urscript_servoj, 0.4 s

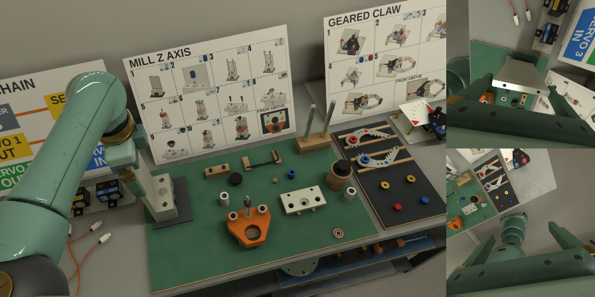R joints 140 41 -103 101 -99 124 -164, 423 -198 426, 0 0 -100, 0 -100 0, 110. L joints 106 72 -101 80 127 -106 -36, 481 516 200, 0 -1 -100, 98 21 0, 110. Torso joints 326. Base. Camera 137 304 737, 58 5 -82, -2 -100 -7
servoj([2.4407, 0.7241, -1.7964, 1.7666, -1.7332, 2.1630, -2.8665]) # right
rq_move(0) # right
servoj([1.8460, 1.2529, -1.7560, 1.3985, 2.2159, -1.8508, -0.6366]) # left
rq_move(0) # left
set_torso([0.326])
set_base([0.000, 0.000, 0.0000])

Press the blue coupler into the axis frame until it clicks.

servoj([2.4408, 0.7242, -1.7968, 1.7659, -1.7334, 2.1631, -2.8674]) # right
servoj([1.9764, 1.2109, -1.8013, 1.4635, 2.2891, -1.9816, -0.5437]) # left
rq_move(93) # left
set_base([0.000, 0.000, 0.0001])
